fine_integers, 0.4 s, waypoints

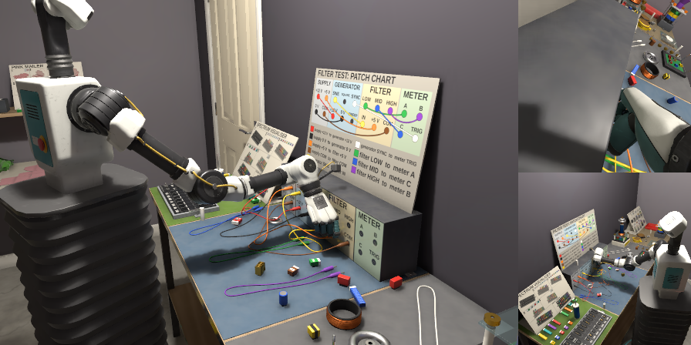R 511 -529 57, 26 5 -96, -45 -87 -17, 12, tips 17 28 107, 18 66 108, 7 44 72, -10 41 63, -21 39 57. Base. Camera -435 -1139 637, 68 66 -32, 68 -73 -3
51085,-52925,5731,-29093,7373,-3714,1184,1714,2796,10654,1753,6566,10775,651,4394,7218,-986,4071,6269,-2148,3883,5714,0,0,0

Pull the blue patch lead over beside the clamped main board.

49941,-49175,9281,-29163,841,-3031,1107,1699,2798,10656,1745,6567,10797,650,4371,7363,-989,4028,6505,-2154,3885,5976,8,-3,6
